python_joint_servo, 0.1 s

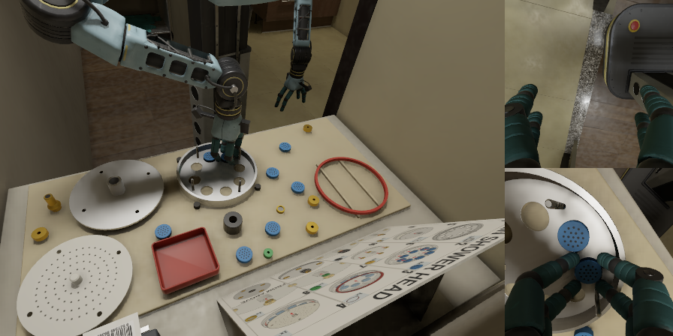R joints 54 65 -100 126 50 -67 -56, 295 -226 830, 0 0 -100, -59 80 0, 19, tips 19 -18 131, 19 17 131, -19 15 130, -19 -17 131. L joints -61 32 -14 97 5 -32 120, -1 309 640, 0 0 -100, 0 -100 0, 112, tips 19 66 131, 19 -66 131, -19 -66 131, -19 66 131. Torso joints 784. Base. Camera 743 -527 1358, -52 45 -73, 59 80 8
right.servo_j([0.948, 1.142, -1.741, 2.196, 0.878, -1.168, -0.982])
right.gripper.move(0.019)
right.move_thumb(0.019, -0.018, 0.131)
right.move_index(0.019, 0.017, 0.131)
right.move_middle(-0.019, 0.015, 0.130)
right.move_ring(-0.019, -0.017, 0.131)
left.servo_j([-1.057, 0.562, -0.238, 1.701, 0.094, -0.564, 2.095])
left.gripper.move(0.112)
left.move_thumb(0.019, 0.066, 0.131)
left.move_index(0.019, -0.066, 0.131)
left.move_middle(-0.019, -0.066, 0.131)
left.move_ring(-0.019, 0.066, 0.131)
torso.move(0.784)
base.move(0.000, 0.000, 0.000)

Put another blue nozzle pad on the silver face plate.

right.servo_j([0.948, 1.140, -1.741, 2.195, 0.878, -1.168, -0.981])
right.gripper.move(0.024)
right.move_thumb(0.018, -0.020, 0.131)
right.move_index(0.019, 0.021, 0.131)
right.move_middle(-0.019, 0.022, 0.131)
right.move_ring(-0.019, -0.019, 0.131)
